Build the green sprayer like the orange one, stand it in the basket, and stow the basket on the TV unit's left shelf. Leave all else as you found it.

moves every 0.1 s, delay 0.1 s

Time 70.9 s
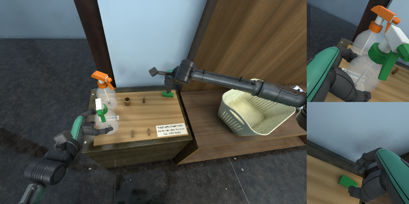C555 R530622357499600500505500600036t515521625i523572625m507572625r490540566l479539560e592546281 L463616307569552550559499419070t515495624i524410625m507411625r490457555l478458551e431593179 E490525

R500504500500501500500
hold
hold
R501507497t500502500i500499500
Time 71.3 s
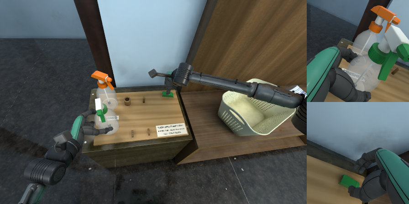C555 R530623357499600500506500600036t515521625i523572625m507572625r490540566l479539560e591547281 L463616307569552550559499419070t515495624i524410625m507411625r490457555l478458551e431594179 E490525

R503515494500499499500t501506499i500497499m500497499r500500499l500500499
R503517495t500501500i500499500m500499500r500500501l500501500
R501514498500499500500l500500501
R500508500r500500501l500500501
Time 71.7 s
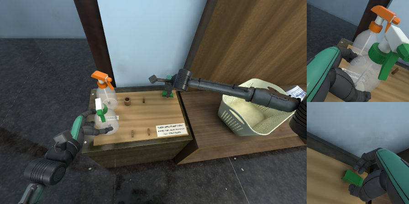C555 R531629355500600500505500600033t515523624i523571625m507571625r490540566l479539560e591549280 L463616307569552550559499419070t515495624i524410625m507411625r490457555l478458551e431593179 E490525

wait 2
Li498510500
Rt500503500i500497500m500497500
Rt500506500i500495500m500495500
Ri500495500m500495500
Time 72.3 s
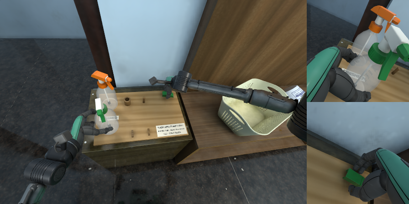C555 R531630355500600500504500600030t515524625i523569625m507569625r490540567l478539560e591550280 L463616307569552550559499419070t515495624i523410625m507411625r490457555l478458551e431594179 E490525

Rt500505500i500495500m500495500
Rt500505500i500495500m500495500
Rt500502500i500495500m500495500
Rt501505498i500497499m500498499r500500499l500500499
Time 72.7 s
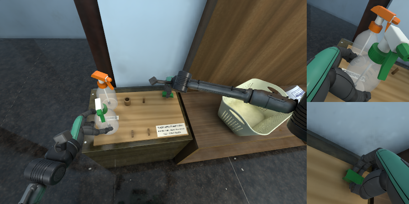C555 R531630355500600500504500600020t515529625i524564626m507564626r490540567l478539560e591550280 L463616307569552550559499419070t515495624i523410625m507411625r490457555l478458551e431594179 E490525

Rt502515495i499494498m499494497r500500497l500500497
Rt503525491i498490496m499490495l501500497
Rt502525491i498488496m499489495r500500497
R500498500t502525491i498487496m500488495r500500497l501501497
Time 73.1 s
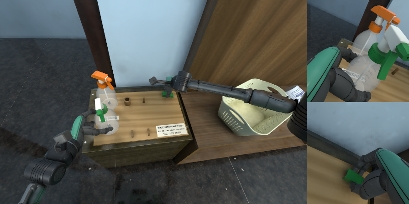C555 R531630355500600500504500600018t515531624i523563625m506563625r490540564l479539557e591550280 L463616307569552550559499419070t515495624i523410625m507411625r490457555l478458551e431594179 E490525

R499488499500498500500r500500497
R496478497501494501500r500500497l500500498
R491475492502489501500r500500497l500500498e512486497
R485477487502484502500
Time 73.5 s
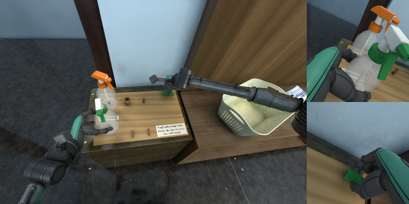C555 R529624354499600501498499600018t515531624i523563625m507563625r490540560l479540554e594546279 L463616307569552550559499419070t515495624i523410625m506411625r490457555l478458551e431593179 E490525

R482479485502482503500r500501497l500501498
R481481484501482503500
R480482484502482503500
R479483484502482503500r499501499l500501499
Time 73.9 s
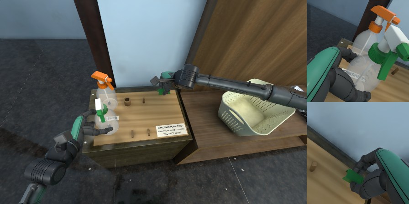C555 R521615348495600503472496596018t515531624i523563625m507563625r491541557l479541552e599543277 L463616307569552550559499419070t515495624i523410625m506411625r490457555l478458551e431594179 E490525

R479483483502482503500
R480483484502482503500
R480483484502482503500r500502499e503489501
R479484483502482503500
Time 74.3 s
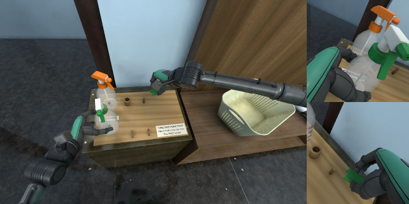C555 R512608341490599505448491585018t515531624i523563625m507563625r490542556l478542551e601539277 L463616307569552550559499419070t515495624i523410625m506411625r490457555l478458551e431594179 E490525

R479483483502482503500
R479483483502482503500
R480483484502482503500
R479484483501481503500
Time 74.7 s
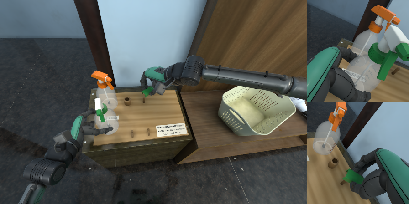C555 R502600334484599505427485567018t515531624i523563625m507563625r490543556l478542551e600536278 L463616307569552550559499419070t515495624i523410625m506411625r490457555l478458551e431593179 E490525

R479483484501481503500 Lt500479499i499510501
R479483484502482503500
R479483484502482503500
R480484483502482503500
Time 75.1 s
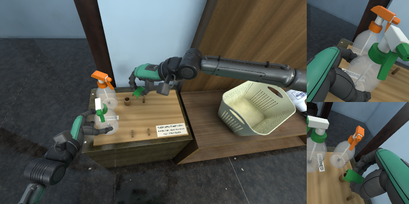C555 R493593327479598502413480545018t515531624i523563625m507563625r490543556l478542551e598534280 L463616307569552550559499419070t515495624i523410626m506411625r490457555l478458551e431593179 E490525

R479484483502482503500
R479483484502482503500
R479483484502482502500
R480483484502482503500e486503508
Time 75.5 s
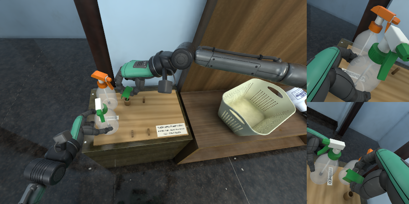C555 R484586320475597499405476519018t515531624i523563625m507563625r490543556l478542551e593535282 L463616307569552550559499419070t515495624i523410626m506411625r490457555l478458551e431593179 E490525

R479484484502481503500e484503508
R479484484502482503500
R478485483502482503500
R479488484502482503500
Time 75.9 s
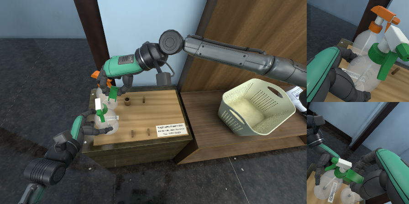C555 R474579313472596495405471492018t515531624i523563625m507563625r490543556l478542551e585537286 L463616307569552550559499419070t515495624i523410626m506411625r490457555l478458551e431594179 E490525

R483496487502486502500
R488503491502490502500
R494504495
hold
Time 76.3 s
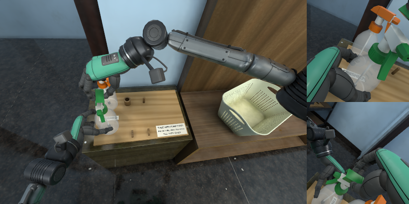C555 R468578308470595492409469473018t515531624i523563625m507563625r490543556l478542551e580540288 L463616307569552550559499419070t515495624i523410626m507411625r490457555l478458551e431594179 E490525

R500500500500500500500
hold
hold
R499501502499499500500
R498503503499498500500
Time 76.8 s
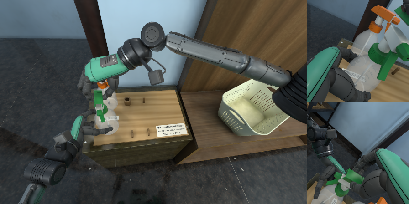C555 R467579308470595491409468472018t515531624i523563625m507563625r490543556l478542551e579541288 L463616307569552550559499419070t515495624i523410626m506411625r490457555l478458551e431594179 E490525

R498504503499498500500
R499504502
R500505501
R499505499
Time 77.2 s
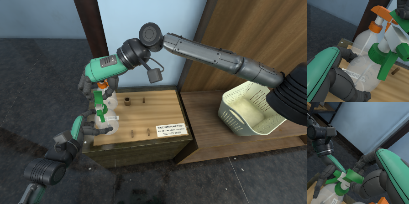C555 R467580309470595490410468471018t515531624i523563625m507563625r490543556l478542551e577542288 L463616307569552550559499419070t515495624i523410626m506411625r490457555l478458551e431594179 E490525

R497502499
R495500498501500497500
R495499498503500490500e488482507
R495500498505500485500e482474509
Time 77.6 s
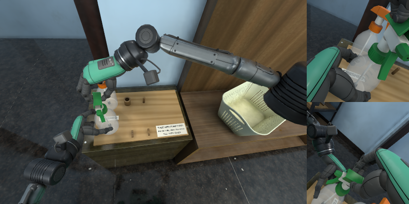C555 R465581308476597492408475470018t515531624i523563625m507563625r490543556l478542551e574539289 L463616307569552550559499419070t515495624i523410626m506411625r490457555l478458551e431593179 E490525

R495501499505500484500e479475508
R496502499504500486500
R498503500503500489500
R500504500503500493500
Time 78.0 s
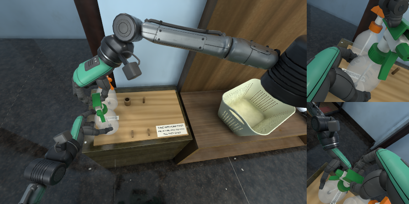C555 R465583308497600497405496469018t515531624i523563625m507563625r490543556l478542551e566531292 L463616307569552550559499419070t515495624i523410626m506411625r490457555l478458551e431594179 E490525

R501505499
R501505498
R501505499
R500505500
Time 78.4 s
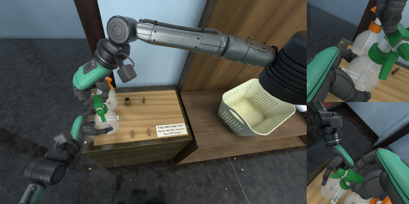C555 R465585308499600499405499469017t515531624i523563625m507563625r490543556l478542551e566531292 L463616307569552550559499419070t515495624i523410626m506411625r490457555l478458551e431594179 E490525

R500506500
hold
R500500500
hold
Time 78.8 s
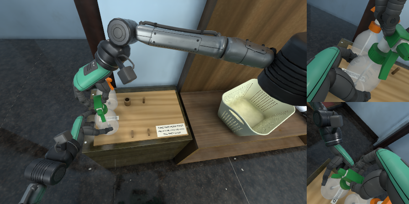C555 R465585308499600499405499469017t515531624i523563625m507563625r490543556l478542551e566531292 L463616307569552550559499419070t515495624i523410626m506411625r490457555l478458551e431594179 E490525

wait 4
R500501500
R501504500
R501507500
R500509500t503524492m498488495
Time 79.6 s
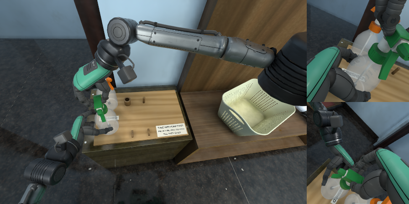C555 R465585308499600499405499469017t515531624i523563625m507563625r490543556l478542551e566532292 L463616307569552550559499419070t515495624i523410626m506411625r490457555l478458551e431594179 E490525

R500511500
R501512500
R501513500
R501513501
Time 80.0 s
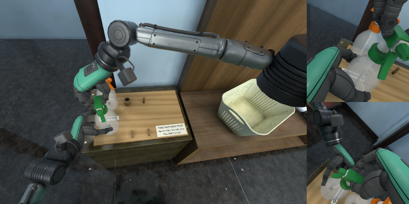C555 R464586308498600499405498469017t515531624i523563625m505562624r490543556l478542551e566533293 L463617307569552550559499419070t515495625i523410626m506410625r490457555l478458551e431594180 E490525

R501514501499500499500
hold
hold
R501507500 L500500501500501500500t501482499i500510500m500510500
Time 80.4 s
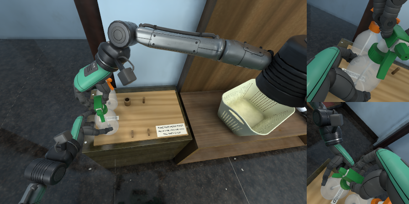C555 R464586308498600499405498469017t515530624i523563625m505562624r490543556l478542551e566533293 L463617307569552550559499419070t515495625i523409626m506410625r490457555l478458551e431594180 E490525

R501502500 Lt500492500i500504500m500504500
R500501500 Lt500501500i500499500m500499500
R500502500500500500500t502525491i499488496
R500502500 Lt500501500i500498500m500498500
R500501500 Lt500501500i500498500m500498500
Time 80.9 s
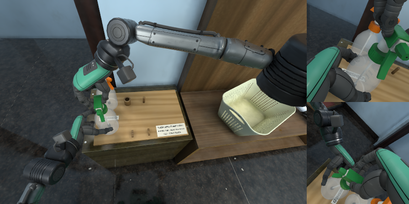C555 R465585308499600499405499469017t515530624i523563625m505562624r490543556l478542551e566532292 L463616307570552549558499419074t515497624i523408626m506409625r490457555l478458551e430593179 E490525

R500500500 L499499499t500503500i500496500m500496500
R500498500 L498498498t500511500i500493500m500491500r500502504l500501504
R500493499 L495496496t500511500i500492500m500490500l500501503
R500487499 L493494495i500494499r500502507l501502506
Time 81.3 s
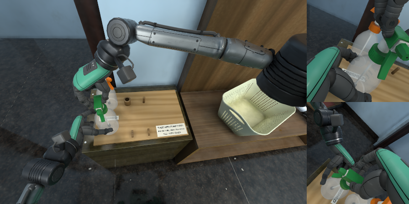C555 R465585308499600498405499469018t515530624i523563625m505562624r490543556l478542551e566532292 L463616306570552549558499419089t515505624i523401626m506401626r490458558l478459553e429593178 E490525

R500484500 L492493494r500501504l500500503
R501483501500501500500 L489493494500499500500r500500504l500500503
R507481501500504500500e509488499 L479491495498495497500r500500502l500500502
R515478502500508500500e519485497 L469488496496490493500r500500502
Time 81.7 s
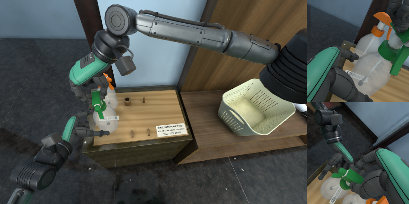C555 R465578308499600499404499471018t515530624i523563625m505562625r490543556l478542551e568528292 L458613304569552550559498419096t515509624i523400626m506397625r490459564l478460557e426591175 E490525

R529476504500513500500e533484493 L463487496495487491500r500500502
R541476506499517500500e544484488 L460487496494485490500l501500501
R547477507499518500500e548485483 L459486496494485490500
R548478507500518500500e546488479 L459486496494486491500
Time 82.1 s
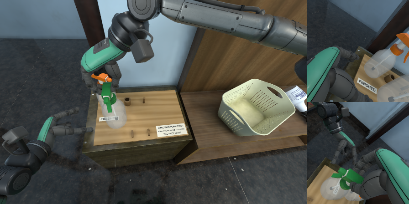C555 R479568310498600498400498491018t515530624i523563625m505562625r490543556l478542551e585521287 L441607303565547559573483433096t515509624i523400626m506397625r490459566l479460559e429590173 E490525

R548478507500519500500e544490476 L459485497495486491500r500501500l500501501
R548478508500519500500e540491474 L459485497495485490500
R549479508499518499500e537492472 L460486497494485490500
R549478508500518499500 L460485497494485491500
